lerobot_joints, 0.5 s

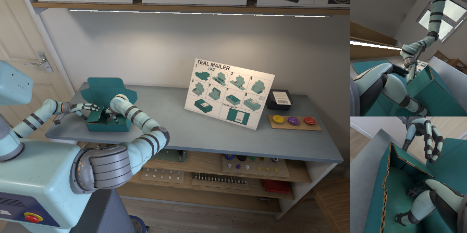R joints 55 27 -51 85 75 -68 18, 513 5 14, 0 1 -100, 53 85 1, 51, tips 12 7 104, 18 69 105, 4 73 105. L joints 29 35 -22 89 132 -64 -55, 484 94 80, 14 -68 -72, -16 70 -70, 81, tips 14 10 103, 18 -89 104, 3 -90 105. Torso joints 279. Base. Camera -208 -455 820, 70 10 -71, 13 -99 -1
{"right_j1.pos": 55.0, "right_j2.pos": 27.0, "right_j3.pos": -51.4, "right_j4.pos": 85.3, "right_j5.pos": 74.7, "right_j6.pos": -68.5, "right_j7.pos": 17.7, "right_grip.pos": 63, "right_thumb_x.pos": 12.3, "right_thumb_y.pos": 7.1, "right_thumb_z.pos": 104.1, "right_index_x.pos": 17.7, "right_index_y.pos": 68.9, "right_index_z.pos": 105.2, "right_middle_x.pos": 3.6, "right_middle_y.pos": 72.8, "right_middle_z.pos": 104.9, "left_j1.pos": 29.0, "left_j2.pos": 35.5, "left_j3.pos": -21.6, "left_j4.pos": 89.3, "left_j5.pos": 131.9, "left_j6.pos": -64.2, "left_j7.pos": -55.3, "left_grip.pos": 100, "left_thumb_x.pos": 13.8, "left_thumb_y.pos": 10.0, "left_thumb_z.pos": 103.2, "left_index_x.pos": 17.9, "left_index_y.pos": -89.4, "left_index_z.pos": 104.1, "left_middle_x.pos": 3.0, "left_middle_y.pos": -89.6, "left_middle_z.pos": 105.4, "t1.pos": 278.6, "forward.pos": 0.0, "left.pos": 0.0, "turn_left.pos": 0.0}

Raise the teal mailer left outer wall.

{"right_j1.pos": 54.3, "right_j2.pos": 26.6, "right_j3.pos": -51.7, "right_j4.pos": 84.1, "right_j5.pos": 74.1, "right_j6.pos": -67.5, "right_j7.pos": 16.5, "right_grip.pos": 66, "right_thumb_x.pos": 12.8, "right_thumb_y.pos": 7.4, "right_thumb_z.pos": 104.7, "right_index_x.pos": 17.8, "right_index_y.pos": 72.5, "right_index_z.pos": 105.9, "right_middle_x.pos": 3.7, "right_middle_y.pos": 72.9, "right_middle_z.pos": 104.6, "left_j1.pos": 29.1, "left_j2.pos": 35.2, "left_j3.pos": -21.5, "left_j4.pos": 88.8, "left_j5.pos": 132.0, "left_j6.pos": -64.3, "left_j7.pos": -55.6, "left_grip.pos": 100, "left_thumb_x.pos": 12.4, "left_thumb_y.pos": 5.7, "left_thumb_z.pos": 102.9, "left_index_x.pos": 17.9, "left_index_y.pos": -88.6, "left_index_z.pos": 104.2, "left_middle_x.pos": 3.0, "left_middle_y.pos": -89.8, "left_middle_z.pos": 105.4, "t1.pos": 277.9, "forward.pos": 0.0, "left.pos": -0.1, "turn_left.pos": 0.0}
